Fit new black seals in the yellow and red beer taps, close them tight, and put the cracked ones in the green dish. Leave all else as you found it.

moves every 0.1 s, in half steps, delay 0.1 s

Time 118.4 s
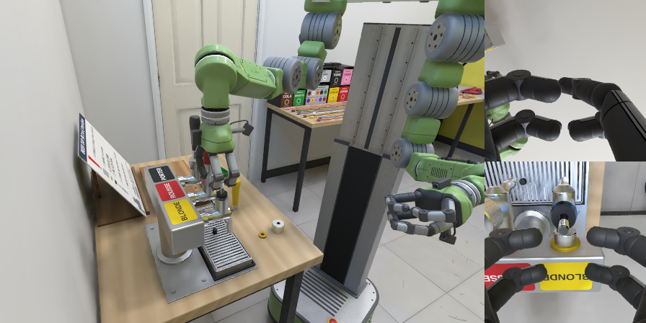C527 R489582387500600500546500411035t519474631i518525631m482525631r482475631e531531451 L575578347409516461532466412000t500500647i518489608m482489608r482511608e640586446

R568478506
R581516526
R580550546
R566578560
R551590564
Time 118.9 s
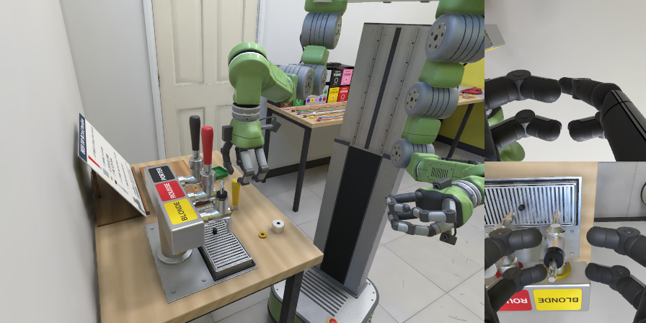C527 R507586394499600499546500411035t519474631i518525631m482526631r482475631e543541461 L575578347409516461532466412000t500500647i518489608m482489608r482511608e640586446

R540598563
R534602560
R528606555
R525606552e526556554
R523600549
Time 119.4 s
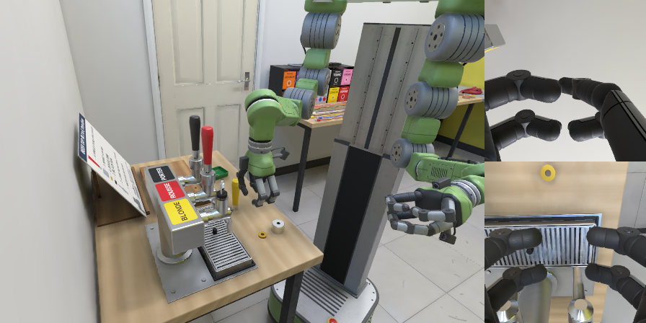C527 R515610407500600500546500411035t519474631i518525631m482526631r482475631e550556473 L575578347409516461532466412000t500500647i518489608m482489608r482511608e640586446

R520590543
R514574535
R510558528
R507542520
R505526512
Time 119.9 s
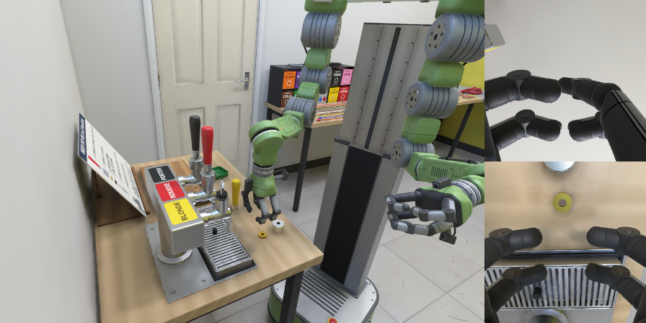C527 R519630416500600500546500411035t519474631i518525631m482526631r482475631e555566483 L575578347409516461532466412000t500500647i518489608m482489608r482511608e640586446

R502512506
hold
hold
hold
R500520503
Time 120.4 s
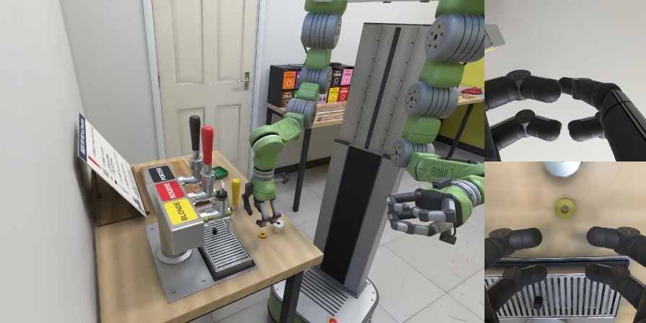C527 R520632417500600500546500411035t519474631i518525631m482526631r482475631e556568485 L575578347409516461532466412000t500500647i518489608m482489608r482511608e640586446

R501544502
R501560502
R501560502
R500552503
R501540502
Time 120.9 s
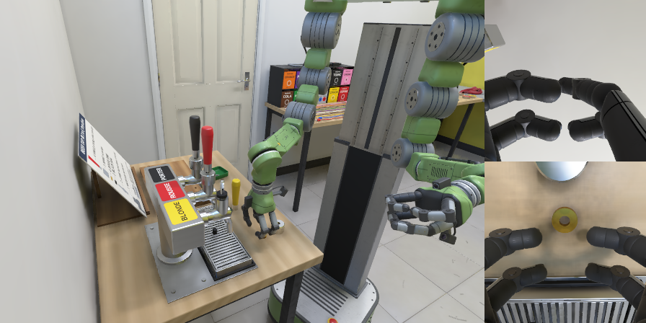C527 R520645417500600500546500411035t519474631i518525631m482526631r482475631e556571484 L575579347409516461532466412000t500500647i518489608m482489608r482511608e640586446

R501526502
R501520504
R500514503
R501512502
R501506502
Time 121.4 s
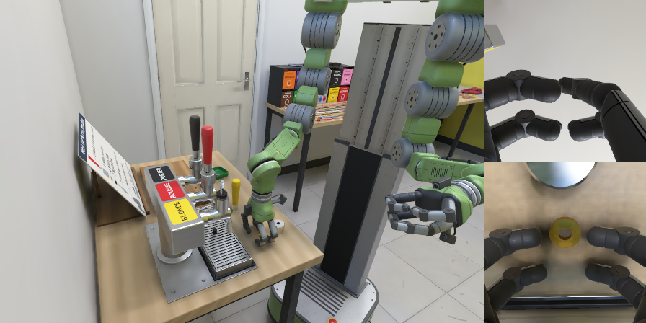C527 R520651417500600500546500411035t519474631i518525631m482526631r482475631e555572483 L575578347409516461532466412000t500500647i518489608m482489608r482511608e640586446

R501502502
hold
hold
Rt500503500i500497500m500497500r500503500
Rt500509500i500491500m500492500r500508500
Rt500501500i500499500m500499500r500501500
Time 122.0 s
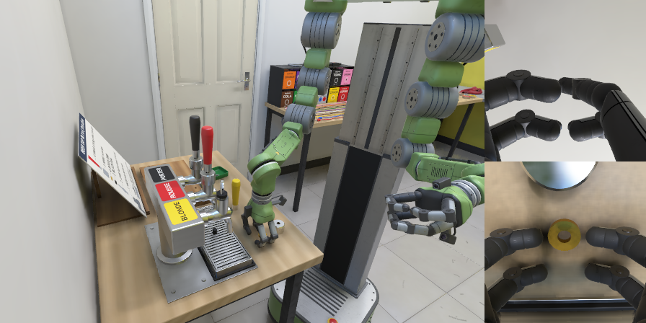C527 R520652417500600500546500411032t519476631i518524631m482524631r482476631e555573483 L575578347409516461532466412000t500500647i518489608m482489608r482511608e640586446

Rt500502499i500496498m500496498r500504498
Rt500497500i500499500m500496500r500504500
R500500503i500500501
Ri500501501m500496501r500504501
R500502503t500502500i500498500m500499500r500501500
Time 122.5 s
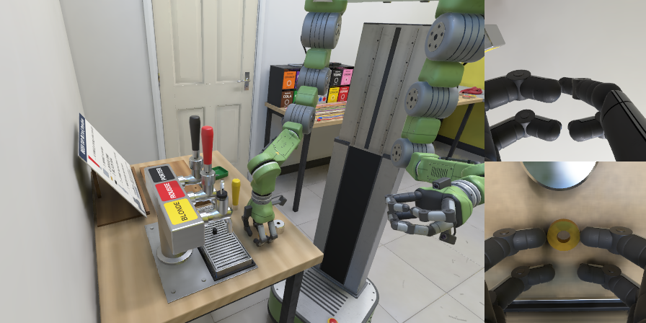C527 R520652417500600500546500411027t519477631i518520631m482518631r482483631e555573483 L575579347409516461532466412000t500500647i518489608m482489608r482511608e640586446

Rt500505499i500494498m500497498r500503498
Rt500507498i500492497m500495497r500506497
hold
Ri500494498m500497499r500503499
R501502502t500502499i500496499m500501501r500499501
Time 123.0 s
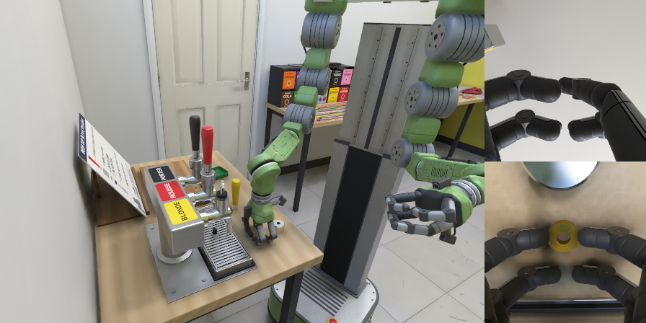C527 R520652417500600500546500411022t519480630i518518630m482513628r482489628e555573483 L575579347409516461532466412000t500500647i518489608m482489608r482511608e640586446

Ri500497499r500498501
Ri500496499m500501501
Rt500503500i500495499m500499500r500500499
Rt500504499i500495498r500501499
Ri500494498m500498499r500502499
Rm500498499
Ri500493498
hold
R501498502
R500494503
R500490503
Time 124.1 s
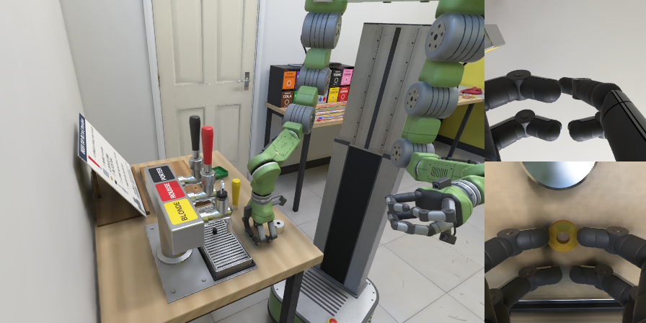C527 R520652417500600500546500411021t519480630i518517630m482511628r482489628e555573483 L575579347409516461532466412000t500500647i518489608m482489608r482511608e640586446

R500488503t500503499i500496498m500502501r500499501
R501484502t500502499i500498498m500503501r500497501
R501482502
R501484502i500498499
R501486502t500504499i500496499m500499500r500501500
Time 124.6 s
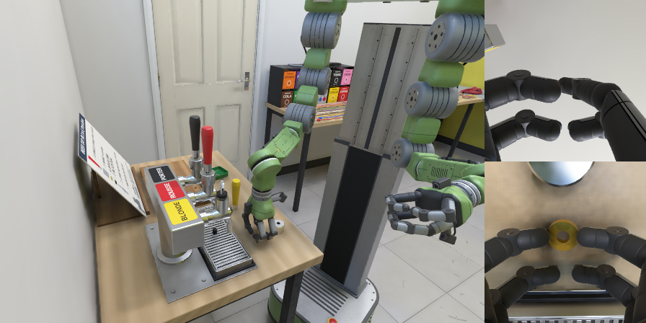C527 R520649417500600500546500411021t519480631i518517630m482513629r482487629e556572484 L575578347409516461532466412000t500500647i518489608m482489608r482511608e640586446

R500486500
hold
R500496503
Ri500494498m500499500r500501500
hold
R501494502r500501500
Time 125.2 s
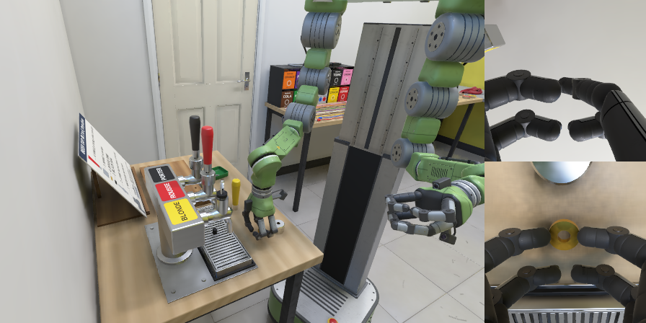C527 R520647417500600500546500411021t519481631i518518631m482512629r482488629e556572484 L575579347409516461532466412000t500500647i518489608m482489608r482511608e640586446

R501478502t500504498m500499500r500501500
R500458500i500494497
R499440498
R497428497i500493497
R493412485t500505498m500499500r500501500
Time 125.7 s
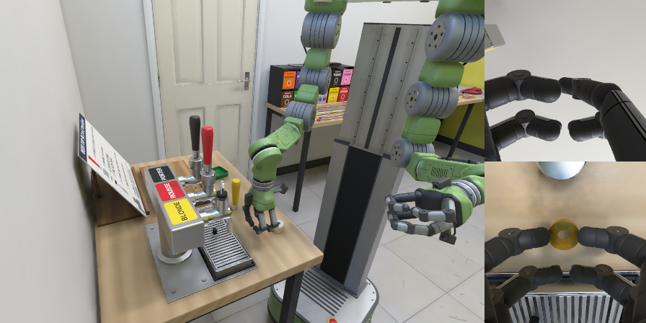C527 R519639416500600500546500411021t519481631i518518631m482511629r482489628e556570485 L575579347409516461532466412000t500500647i518489608m482489608r482511608e640586446

R487400475t500505497i500492496m500498499r500502499
R482390463
R480390460
R476390452
R473392449
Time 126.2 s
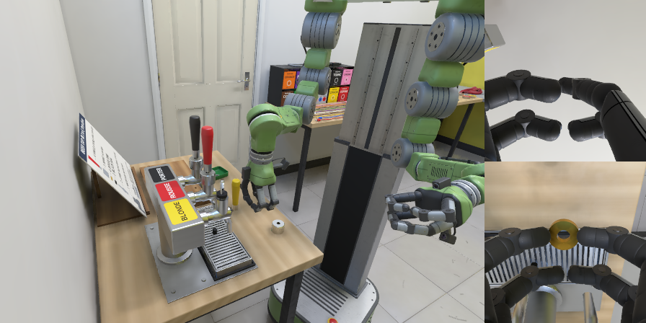C527 R516614409500600500546500411020t519481631i518517631m482509628r482491628e552561477 L575579347409516461532466412000t500500647i518489608m482489608r482511608e640586446

R470396445
R467400444
R458402444
R451406447e457410437 Le500500497
R443416456
